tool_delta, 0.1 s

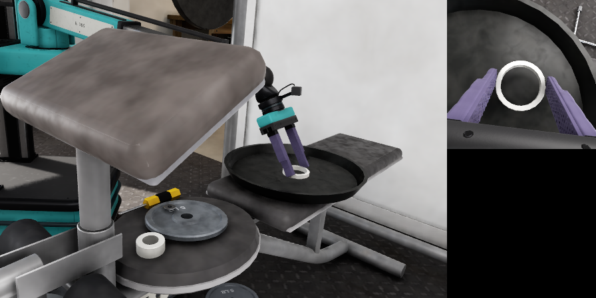R 230 392 1021, 43 84 -33, -62 1 -79, 73. Camera 959, 2 33 95, 100 -7 0

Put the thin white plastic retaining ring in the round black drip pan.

R498500503500500500492
